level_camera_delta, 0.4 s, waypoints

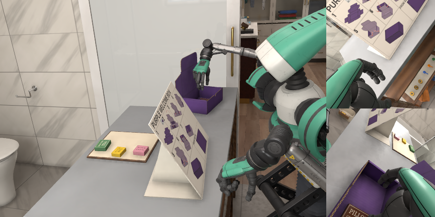R 183 527 1591, 0 100 1, -51 1 -86, 68, tips 15 5 124, 24 88 125, 7 88 125, -10 41 66, -22 40 59. L 165 544 690, 2 100 -1, 79 -2 -61, 40, tips 15 -19 125, 24 -74 125, 7 -74 125, -10 -40 66, -21 -39 59. Base. Camera 645, -3 38 93, 100 8 0

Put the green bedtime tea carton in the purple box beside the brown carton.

R429498364499501500501t500500500i500500500m500500500r500500500l500500500 L500500500500500500499t500500500i500500500r500500500l501500499 B500500500
